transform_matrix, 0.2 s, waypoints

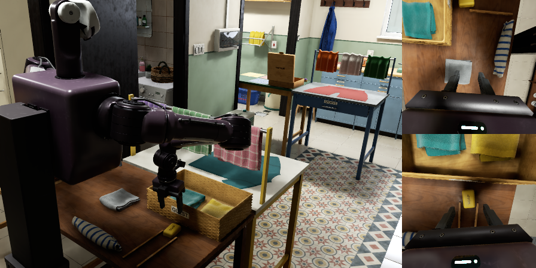R 355 -106 118, 14 0 -99, 17 -98 3, 67. L 327 179 212, 0 -19 -98, -100 -1 0, 44. Base. Camera -510 -892 839, 75 57 -34, 61 -79 3
right matrix: 0.974 0.174 0.142 0.355 0.176 -0.984 -0.002 -0.106 0.139 0.027 -0.990 0.118; gripper: 0.067
left matrix: 0.007 -1.000 0.000 0.327 -0.981 -0.007 -0.195 0.179 0.195 0.001 -0.981 0.212; gripper: 0.044
base: 0.000 0.000 0.000

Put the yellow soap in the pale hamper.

right matrix: 0.974 0.174 0.143 0.355 0.176 -0.984 -0.002 -0.106 0.140 0.028 -0.990 0.113
left matrix: 0.006 -1.000 0.007 0.327 -0.981 -0.007 -0.194 0.179 0.194 -0.005 -0.981 0.212
